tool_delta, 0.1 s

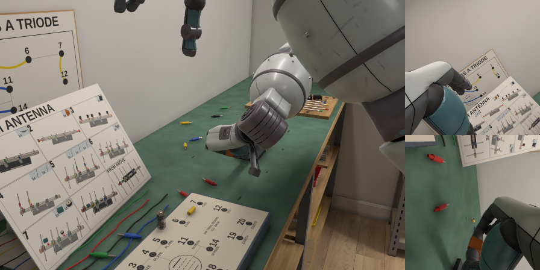R 83 421 939, 29 62 73, -92 -2 39, 8, tips 27 38 132, 27 75 134, 9 56 78. L -71 46 606, -34 91 25, 72 42 -54, 119, tips 21 14 152, 30 -130 154, 6 -130 154. Base. Camera 498, 0 37 93, 100 0 0

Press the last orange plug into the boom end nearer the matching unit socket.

R503500498500500500492t501516494i503483492m500500500 L501499500t500500500 B500500500
